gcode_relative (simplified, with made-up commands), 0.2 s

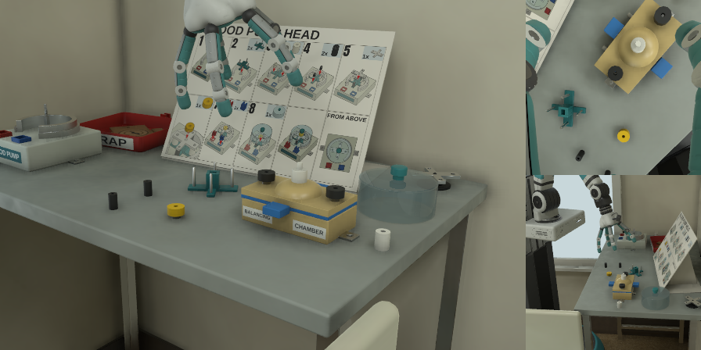R 501 -101 208, 34 -8 -94, -94 -1 -34, 158, tips 0 -88 147, 83 -27 146, 52 71 147, -52 71 146, -83 -27 146. Base. Camera 2 -778 337, 59 75 -30, 79 -62 2

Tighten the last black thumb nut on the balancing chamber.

M2
